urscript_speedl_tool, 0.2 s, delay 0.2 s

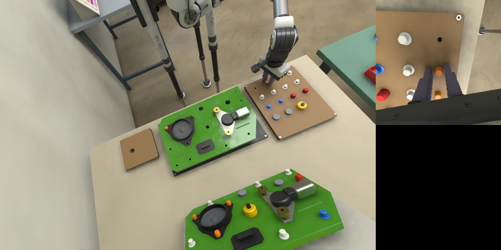R 222 689 488, -1 100 0, -58 0 82, 22. Base. Camera 705, -18 90 40, 98 20 0

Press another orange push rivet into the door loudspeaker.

speedl(in_tool([0.001, 0.000, -0.024, 0.00, 0.00, 0.00]), a=5)
rq_move(254)
set_base([0.000, 0.000, 0.00])
